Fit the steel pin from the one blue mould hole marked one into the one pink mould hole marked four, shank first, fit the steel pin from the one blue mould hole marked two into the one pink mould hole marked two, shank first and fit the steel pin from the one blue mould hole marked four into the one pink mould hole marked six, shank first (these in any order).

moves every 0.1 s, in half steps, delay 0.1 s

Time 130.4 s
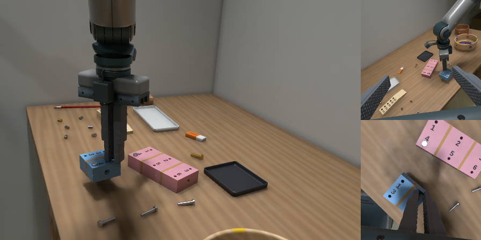C520 R473582406502600499593498464011e475469335 L400497448587547488483507402128e258446446

R497524500
R496524498501500501500
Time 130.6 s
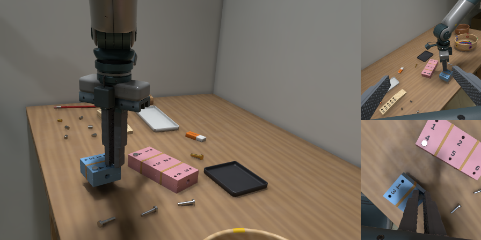C520 R473585406501600500593499464011e475470335 L400497448587547488483507402128e258446446

R497524500e505522509
R497520497
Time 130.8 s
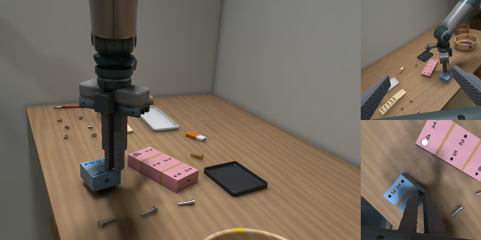C520 R473587407501600500593499464011e476471336 L400497448587547488483507402128e258446446

R497516497
R497508500
